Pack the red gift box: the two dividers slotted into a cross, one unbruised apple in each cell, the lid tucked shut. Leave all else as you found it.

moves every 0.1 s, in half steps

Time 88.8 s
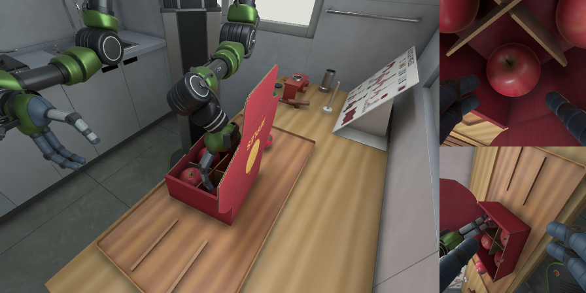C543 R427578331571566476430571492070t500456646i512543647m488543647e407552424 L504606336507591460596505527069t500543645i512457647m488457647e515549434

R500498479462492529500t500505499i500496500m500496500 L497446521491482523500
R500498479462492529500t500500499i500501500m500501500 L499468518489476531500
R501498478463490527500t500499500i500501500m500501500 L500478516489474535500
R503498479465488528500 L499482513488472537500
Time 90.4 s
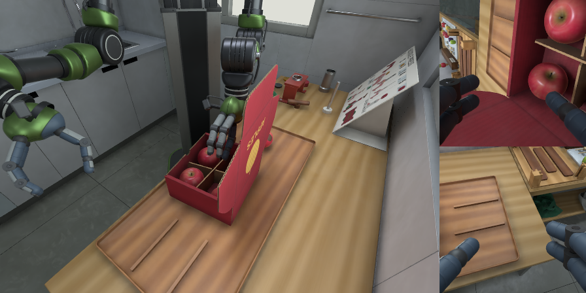C543 R425578314547564439429486431070t500455646i512543647m488543647e410550419 L501591345473564428526577558070t500544645i512457647m488457647e528558457

R499498478470472524500 L496484514487474534500
R499500478470472524500 L498488511490482524500
R499500478472470525500
R498500476473470523500
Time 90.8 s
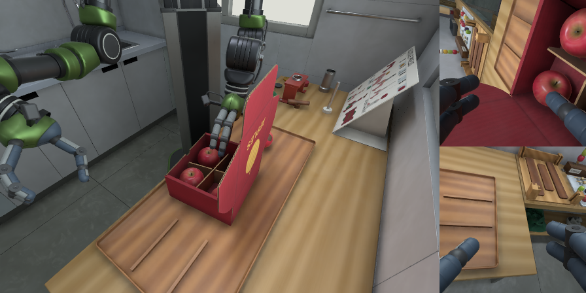C543 R425579309549559436446464424070t500455646i512543647m488543647e410548415 L501589346472556422510582556070t500544645i512457647m488457647e530559463

R498498476473468523500
R498500476475468523500
R499498478476470521500
R498498487484480516500
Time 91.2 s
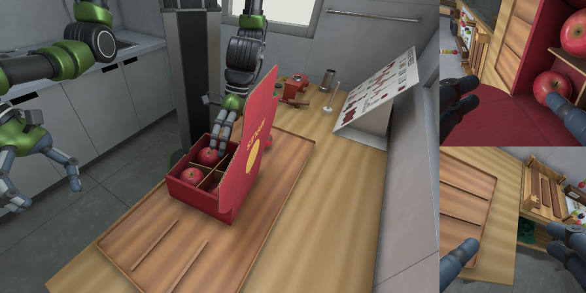C543 R424579305554556437466446423070t500455646i512543647m488543647e410546410 L501589346472556422510582556070t500544645i512457647m488457647e530559463

R500496496491490508500
R502498501
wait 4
R499498502
hold
hold
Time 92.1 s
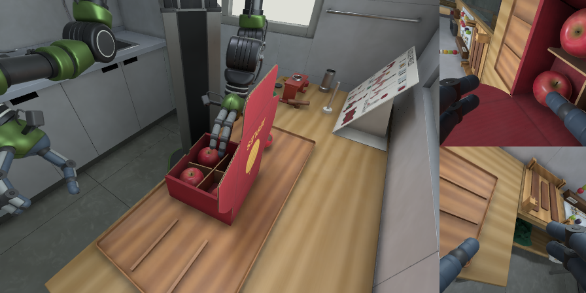C543 R424579304554556437470444423070t500455646i512543647m488543647e409545409 L501589346472556422510582556070t500544645i512457647m488457647e530559463

hold
hold
B499495505
B498488515
B497478527
